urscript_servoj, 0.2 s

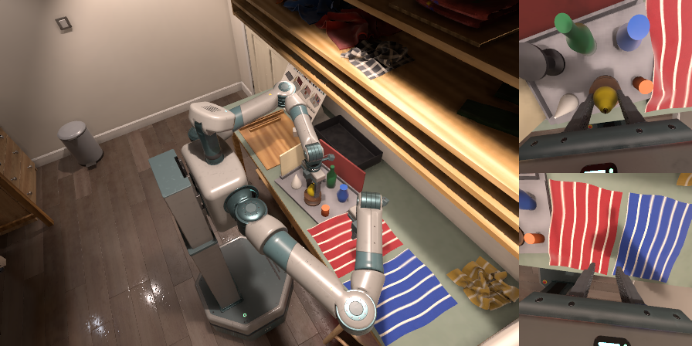R joints 87 80 -78 131 95 -97 52, 415 -420 187, 0 0 -100, -2 -100 0, 49. L joints 95 8 -104 114 89 -76 104, 448 -55 86, 0 0 -100, -3 -100 0, 55. Torso joints 646. Base. Camera -90 -838 1318, 23 62 -75, 88 -46 -11
servoj([1.5130, 1.3985, -1.3554, 2.2800, 1.6635, -1.6960, 0.9098]) # right
rq_move(157) # right
servoj([1.6517, 0.1475, -1.8122, 1.9894, 1.5452, -1.3282, 1.8099]) # left
rq_move(146) # left
set_torso([0.646])
set_base([0.000, 0.000, 0.0000])

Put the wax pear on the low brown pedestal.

servoj([1.6504, 0.1479, -1.8123, 1.9890, 1.5442, -1.3282, 1.8096]) # left
rq_move(155) # left
